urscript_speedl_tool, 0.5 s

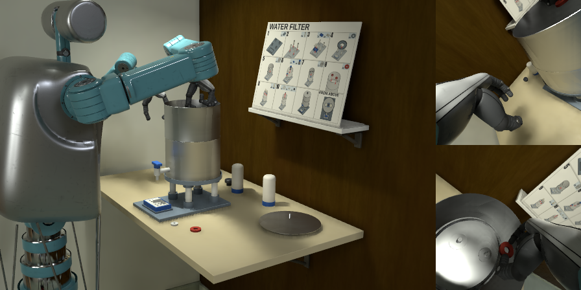R -57 284 1677, -10 99 -13, 93 14 35, 16, tips 17 25 107, 17 67 108, 6 45 64. L -227 336 1879, 0 100 0, -92 0 -39, 46, tips 15 -16 124, 24 -77 125, 6 -78 126. Base. Camera 618, 0 23 97, 100 -1 0

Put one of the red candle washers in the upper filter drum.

speedl(in_tool([0.013, 0.008, 0.093, 0.00, 0.00, 0.00]), a=5) # right
rq_move(253) # right
set_thumb([0.000, 0.000, 0.000]) # right
set_index([0.000, 0.000, 0.000]) # right
set_middle([0.000, 0.000, 0.000]) # right
speedl(in_tool([0.000, 0.000, 0.000, 0.00, 0.00, 0.00]), a=5) # left
rq_move(133) # left
set_thumb([0.000, 0.000, 0.000]) # left
set_index([0.000, 0.000, 0.000]) # left
set_middle([0.000, 0.000, 0.000]) # left
set_base([0.000, 0.000, 0.000])
